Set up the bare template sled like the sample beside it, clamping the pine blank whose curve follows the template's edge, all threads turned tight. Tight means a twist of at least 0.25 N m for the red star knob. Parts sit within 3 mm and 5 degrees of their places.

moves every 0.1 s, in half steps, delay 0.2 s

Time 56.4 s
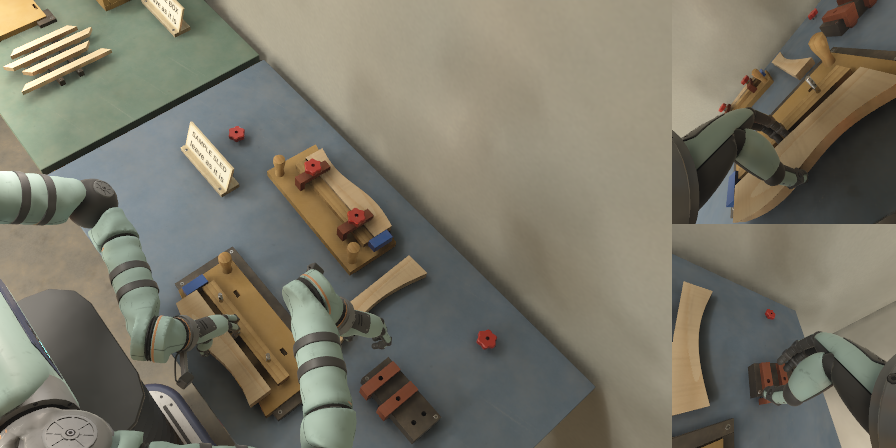C559 R529774355500600500600500490034t513516605i518563605m503563605e508715283 L462800362505600505424507435050t512493605i518431605m504430605e404752410

L508498512501500498500
L508498512t500499500m499500500
L509498510t500498500
L508496508i499500500
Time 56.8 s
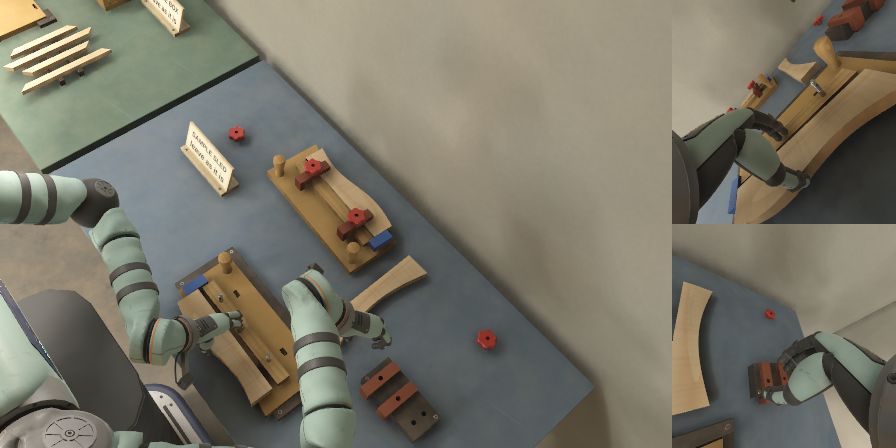C559 R529774355500600500600500490034t513516605i518563605m503563605e508715283 L464799364509599508425512435060t513498605i518425605m504425605e405751410

L504496506t500498500
L498498505t500498500
L496498505
L496496505t500497500
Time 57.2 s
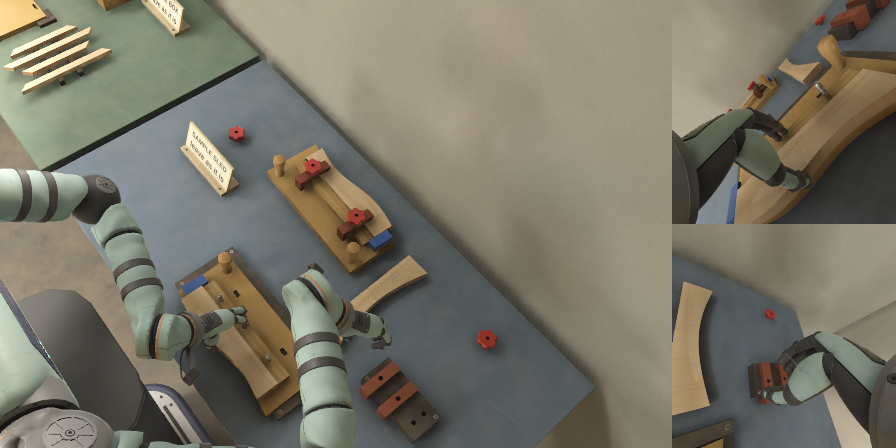C559 R529774355500600500600500490034t513516605i518563605m503563605e508715283 L466799366509599508425512435060t513497604i518425605m503425605e406749411

L495496507t499496500
hold
hold
Lt498495500
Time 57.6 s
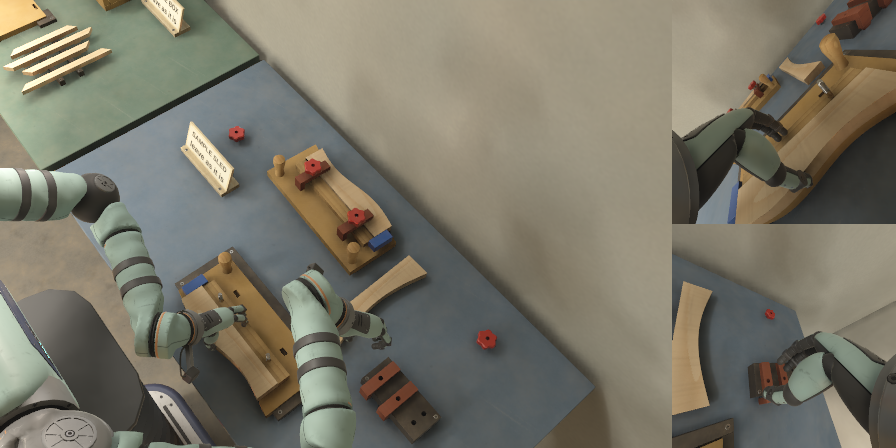C559 R529774355500600500600500490034t513516605i518563605m503563605e508715283 L465799367509599508425512435060t514498604i517425605m503425605e405749412

Lt497495500
hold
Lt497495500
hold
hold
